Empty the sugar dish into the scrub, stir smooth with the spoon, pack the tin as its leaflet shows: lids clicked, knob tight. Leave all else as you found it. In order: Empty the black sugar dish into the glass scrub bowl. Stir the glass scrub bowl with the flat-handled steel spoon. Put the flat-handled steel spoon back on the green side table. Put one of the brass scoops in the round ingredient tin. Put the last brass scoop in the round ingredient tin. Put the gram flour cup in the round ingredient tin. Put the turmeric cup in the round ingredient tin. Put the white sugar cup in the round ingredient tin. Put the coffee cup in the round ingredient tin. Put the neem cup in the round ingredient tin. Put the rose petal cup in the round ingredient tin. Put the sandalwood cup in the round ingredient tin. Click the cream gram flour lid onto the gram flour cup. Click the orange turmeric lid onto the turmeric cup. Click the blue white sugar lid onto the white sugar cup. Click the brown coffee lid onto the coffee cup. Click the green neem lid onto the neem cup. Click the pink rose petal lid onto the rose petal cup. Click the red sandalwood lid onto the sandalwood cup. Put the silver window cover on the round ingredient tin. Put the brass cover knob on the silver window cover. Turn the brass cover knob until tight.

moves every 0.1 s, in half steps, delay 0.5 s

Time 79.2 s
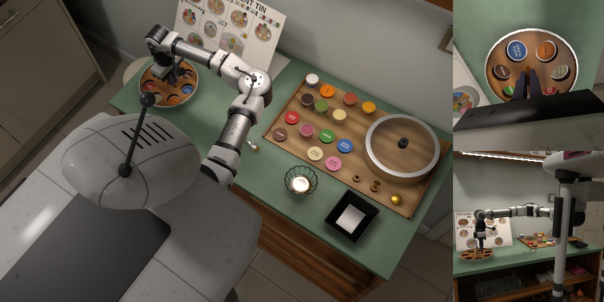C564 R428817476500600501442500419007e499755420

R504508501
R504508499
hold
R505508497
R505508495
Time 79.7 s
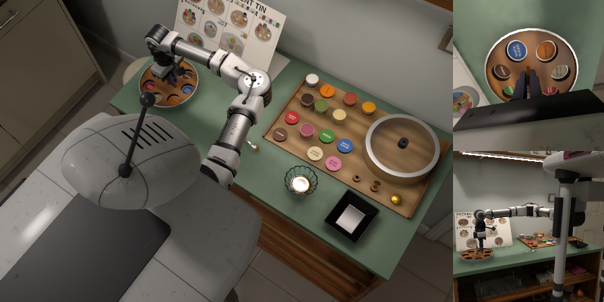C564 R428817476500600500442500419007e499755420

R501508496
hold
hold
R500508500
hold
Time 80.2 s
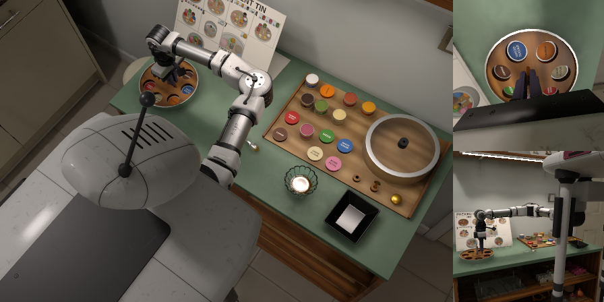C564 R428817475499600501442500419007e500755420

hold
hold
R498506500
R494508499
R492508501
